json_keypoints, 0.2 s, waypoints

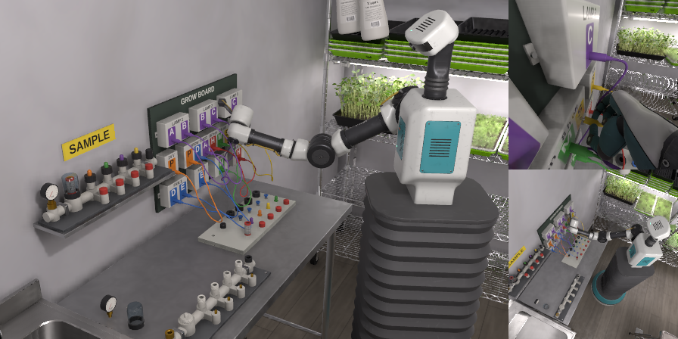R 613 -469 219, 47 -26 -85, -49 -87 0, 0, tips 15 36 106, 19 56 108, 7 45 63, -10 43 56, -22 42 51. Base. Camera 400 1496 975, 6 -91 -40, -100 -7 0
{"arm": {"points": [557.3, -437.4, 320.7, 618.0, -459.9, 219.2, 608.2, -477.3, 219.1], "thumb": [15.1, 35.8, 106.1], "index": [18.7, 56.1, 108.3], "middle": [6.6, 44.7, 62.8], "ring": [-10.1, 43.0, 55.9], "little": [-22.0, 42.0, 50.8]}, "base": [0.0, 0.0, 0.000]}

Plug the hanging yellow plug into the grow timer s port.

{"arm": {"points": [559.0, -439.3, 321.1, 619.9, -461.1, 219.5, 610.2, -478.7, 219.5], "thumb": [20.7, 60.1, 89.4], "index": [23.9, 32.8, 90.3], "middle": [6.5, 44.7, 62.9], "ring": [-10.3, 42.9, 55.7], "little": [-21.6, 42.0, 50.9]}, "base": [0.1, 0.0, 0.000]}
